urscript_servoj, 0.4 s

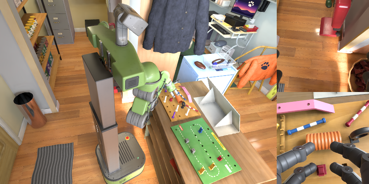R joints -37 -30 95 31 124 91 -59, 529 -10 112, 54 -19 -82, -33 -94 0, 21, tips 18 -19 146, 18 19 146, -18 18 146, -18 -18 147. L joints 84 -14 87 66 128 140 -147, 139 679 314, 8 49 -87, 99 -17 0, 126, tips 18 74 147, 18 -74 147, -18 -74 147, -18 74 147. Torso joints 741. Base. Camera -280 -704 1093, 38 61 -70, 88 -47 6
servoj([-0.6390, -0.5303, 1.6651, 0.5403, 2.1637, 1.5912, -1.0348]) # right
rq_move(212) # right
set_thumb([0.018, -0.019, 0.146]) # right
set_index([0.018, 0.019, 0.146]) # right
set_middle([-0.018, 0.018, 0.146]) # right
set_ring([-0.018, -0.018, 0.147]) # right
servoj([1.4696, -0.2448, 1.5103, 1.1558, 2.2357, 2.4447, -2.5644]) # left
rq_move(0) # left
set_thumb([0.018, 0.074, 0.147]) # left
set_index([0.018, -0.074, 0.147]) # left
set_middle([-0.018, -0.074, 0.147]) # left
set_ring([-0.018, 0.074, 0.147]) # left
set_torso([0.741])
set_base([0.000, 0.000, 0.0000])

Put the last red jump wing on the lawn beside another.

servoj([-0.6465, -0.5495, 1.5962, 0.5628, 2.2321, 1.4634, -1.0387]) # right
set_index([0.018, 0.019, 0.147]) # right
servoj([1.4704, -0.2447, 1.5098, 1.1561, 2.2368, 2.4444, -2.5644]) # left
set_base([0.000, 0.000, 0.0001])
